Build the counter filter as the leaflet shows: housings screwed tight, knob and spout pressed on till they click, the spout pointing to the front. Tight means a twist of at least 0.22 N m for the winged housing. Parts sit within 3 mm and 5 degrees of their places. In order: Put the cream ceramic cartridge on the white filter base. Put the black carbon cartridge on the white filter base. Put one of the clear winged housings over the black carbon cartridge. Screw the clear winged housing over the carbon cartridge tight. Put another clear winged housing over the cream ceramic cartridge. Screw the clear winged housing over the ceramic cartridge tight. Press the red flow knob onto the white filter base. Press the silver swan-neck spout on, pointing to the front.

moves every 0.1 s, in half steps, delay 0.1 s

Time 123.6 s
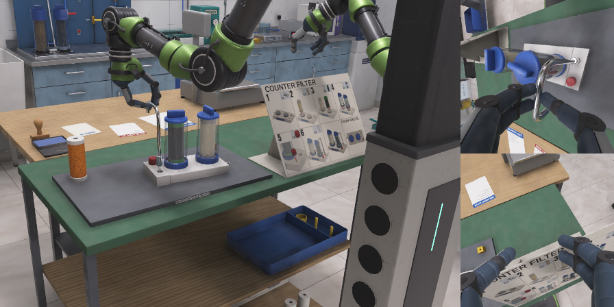C522 R560560642481582554594500533055t500463645i512535646m488535646e616564553 L444593574554581524431558458004t500512645i512491646m488490645e492553514

L502508498
L502508498
L502508498
hold
L502498498
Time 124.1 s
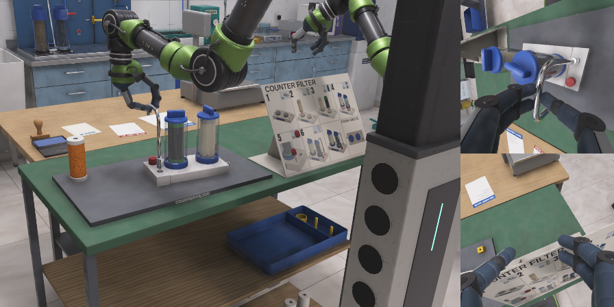C522 R560560642481582554594500533055t500463645i512535646m488535646e616564553 L444594574553581524431558458004t500512645i512491646m488490645e492553514

hold
hold
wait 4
L504504498t500478489i500520489m500518492
L506510498t500477488i500521489m500518491
L506516498m500519491
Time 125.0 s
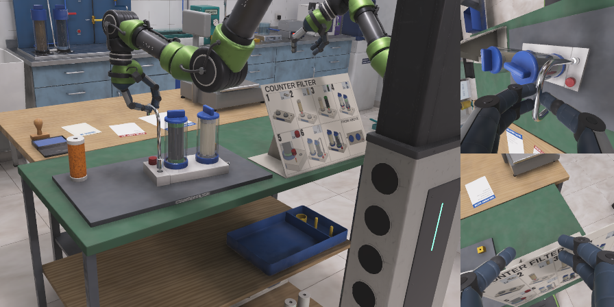C522 R560560642481582554594500533055t500463645i512535646m488535646e616564553 L444594574553581524431558458004t500511644i512491646m488490645e493553514

L508522497
L508522497
L508522495
L508520495
L508518493498502500500
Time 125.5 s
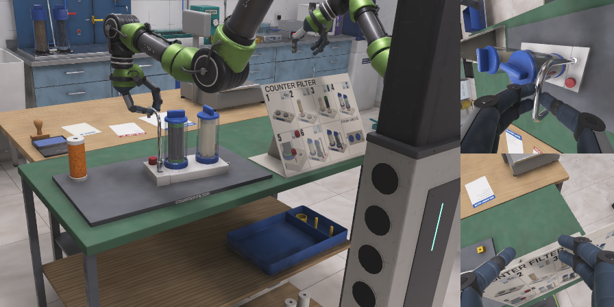C522 R560560642481582554594500533055t500463645i512535646m488535646e616564553 L445597574553581525430558458004t500510644i512490646m488489646e493554514

hold
hold
Lt500479489i500523488
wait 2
L506506496t500483493i500519491m500516493
L504500496t500487494i500517492m500514494
L504496498t500489496i500515493m500512495
L504492498t500490496i500513494m500510496
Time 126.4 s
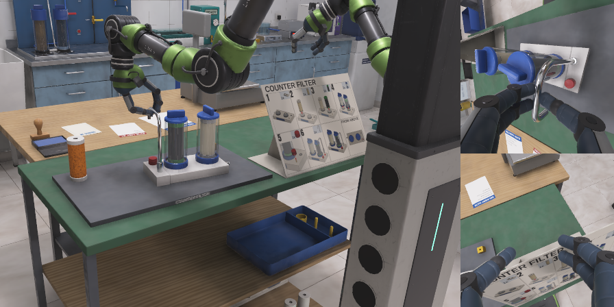C522 R560560642481582554594500533055t500463645i512535646m488535646e616564553 L445597574553581524430558458004t500511644i512490646m488489646e493554514

L504492498t500491497i500512495
Lt500491497i500511495m500508497
Lt500492497i500510495
Li500509496m500507498
hold
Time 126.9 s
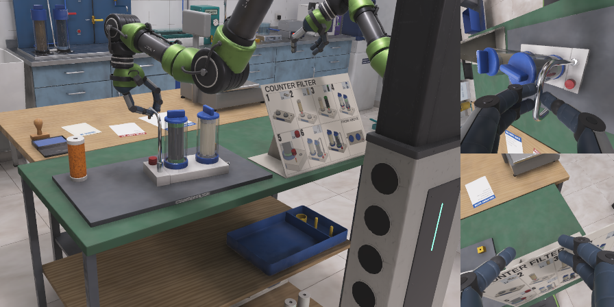C522 R560560642481582554594500533055t500463645i512535646m488535646e616564553 L445596574553581523430558458005t500513646i512491646m488490646e494554514

Li500508497m500506498
Lt500496499i500504499m500503499
L502500500t500499500i500500499m500500499
Lt500501500i500499500m500499500
L502502498t500503500i500497500m500497500
Lt500504500i500496500m500496500
L502500498t500508500i500491500m500492500
L502486500t500513499i500484500m500486500
L500466500m500487500
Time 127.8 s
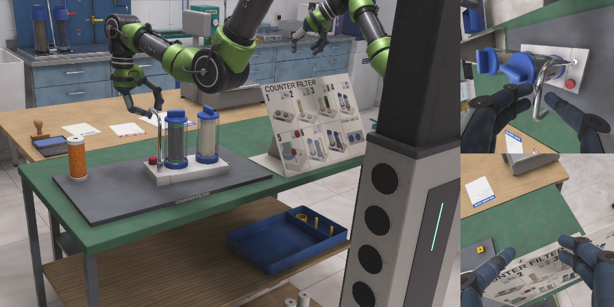C522 R560560642481582554594500533055t500463645i512535646m488535646e616564553 L445596574553581523430558458024t500522646i512482646m488481646e493554514

L491450515502500504500t500507500i500491501
L477442538507500508500
L477442542513500513500
L496446524519500517500i500499500
L525454484521500518500
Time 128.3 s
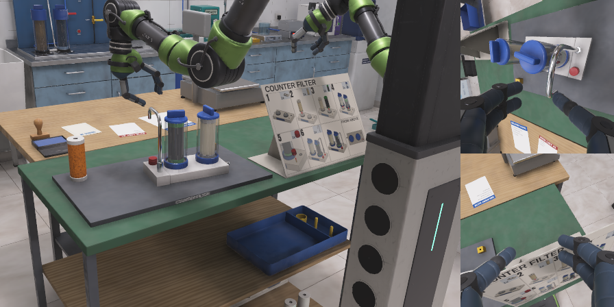C522 R560560642481582554594500533055t500463645i512535646m488535646e616564553 L442586580548583528427556462040t500529646i512473647m488472646e491552516

L556462444521500518500
L574470414521500518500
L581474402519500517500
L577478404517500515500
L566482417515500513500
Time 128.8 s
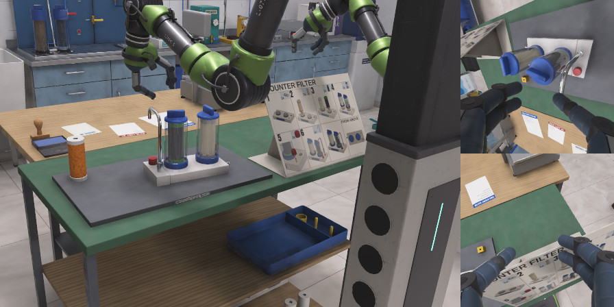C522 R560560641481582554594500533055t500463645i512535646m488535646e616564553 L454579565537583541419551469040t500529646i512472647m488472646e509562500

L550488440511500509500
L530494466
L513496485
hold
hold
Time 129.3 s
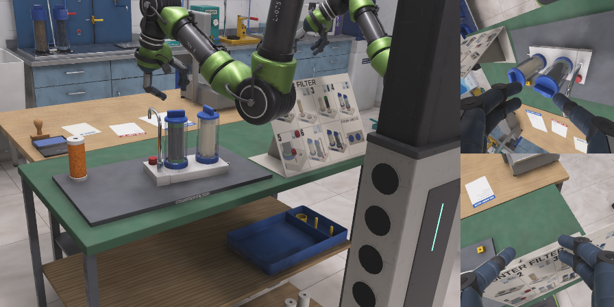C522 R560560642481582554594500533055t500463645i512535646m488535646e616564553 L461578558533583545417549472040t500529646i512472647m488472646e518564493

hold
hold
hold
hold
hold
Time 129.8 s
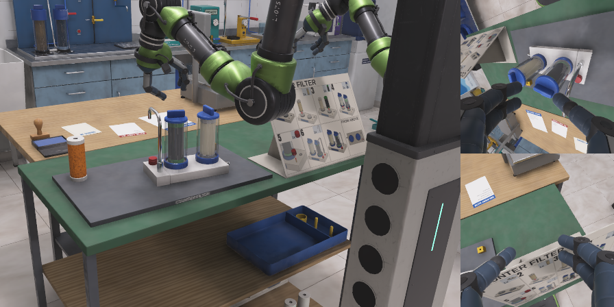C522 R560560642481582554594500533055t500463645i512535646m488535646e616564553 L461578558533583545417549472040t500529646i512472647m488472646e518564493

hold
hold
hold
hold
hold
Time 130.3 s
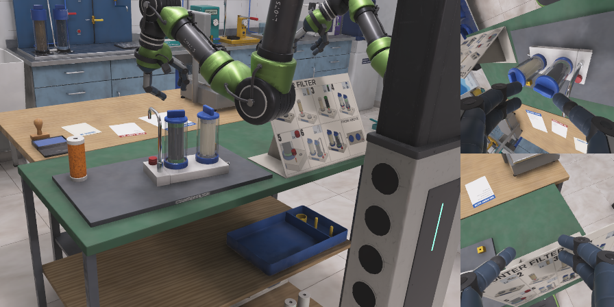C522 R560560642481582554594500533055t500463645i512535646m488535646e616564553 L460578558534583545417549472040t500529646i512472647m488472646e518564493

done
